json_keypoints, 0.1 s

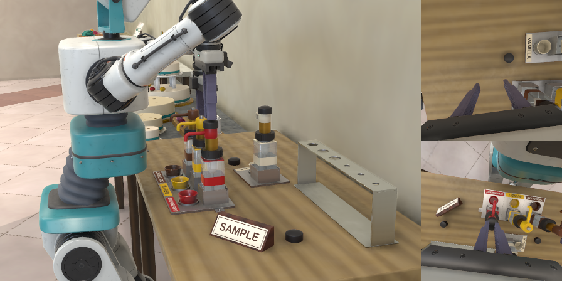R 299 -130 1060, 0 0 -100, 1 100 0, 16. L 370 259 943, 1 0 -100, 12 -99 0, 69. Base. Camera -25 -1520 1364, 22 94 -25, 97 -23 -3
{"right": {"points": [298.3, -129.9, 1180.4, 298.6, -148.0, 1060.5, 299.0, -112.2, 1060.4]}, "left": {"points": [369.5, 259.1, 1063.1, 375.5, 215.4, 943.0, 364.8, 303.5, 943.2]}, "base": [0.0, 0.0, 0.000]}

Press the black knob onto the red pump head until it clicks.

{"right": {"points": [298.0, -129.0, 1168.4, 298.3, -147.0, 1048.5, 298.8, -111.3, 1048.4]}, "left": {"points": [369.6, 259.0, 1063.0, 375.6, 215.4, 942.9, 364.9, 303.4, 943.1]}, "base": [-0.1, 0.0, 0.000]}
